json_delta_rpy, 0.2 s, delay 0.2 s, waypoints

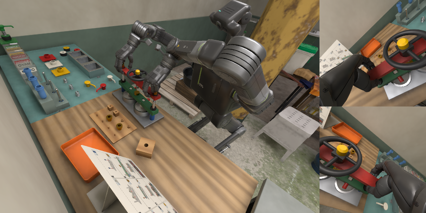R 459 -289 181, 0 0 -100, 97 24 0, 30, tips 15 24 124, 24 69 125, 6 69 125, -10 43 56, -22 42 51. L 404 -59 182, 0 1 -100, -97 -23 0, 30, tips 15 -24 124, 23 -69 125, 5 -69 125, -10 -42 56, -22 -42 51. Base. Camera 675 439 605, -41 -62 -67, -88 45 13

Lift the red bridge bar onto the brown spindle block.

{"right": {"position": {"x": 0.3, "y": 0.0, "z": 17.5}, "rotation": {"roll": 0.0, "pitch": 0.0, "yaw": -0.6}, "grip": 0.16, "thumb": {"thumb_x": 3.6, "thumb_y": 33.9, "thumb_z": -13.0}, "index": {"index_x": -2.6, "index_y": -18.5, "index_z": -5.2}, "middle": {"middle_x": -0.7, "middle_y": -17.5, "middle_z": -7.2}, "ring": {"ring_x": -0.1, "ring_y": -0.6, "ring_z": 0.2}, "little": {"little_x": 0.5, "little_y": -0.4, "little_z": 0.0}}, "left": {"position": {"x": -0.3, "y": -0.3, "z": 16.9}, "rotation": {"roll": -0.4, "pitch": 0.0, "yaw": 0.4}, "grip": 0.16, "thumb": {"thumb_x": 3.7, "thumb_y": -33.0, "thumb_z": -13.0}, "index": {"index_x": -1.5, "index_y": 16.1, "index_z": -4.8}, "middle": {"middle_x": -0.3, "middle_y": 17.9, "middle_z": -7.2}, "ring": {"ring_x": -0.3, "ring_y": 0.2, "ring_z": 0.2}, "little": {"little_x": 0.5, "little_y": -0.1, "little_z": 0.3}}, "base": {"forward": 0.0, "left": 0.6, "turn_left": -0.1}}
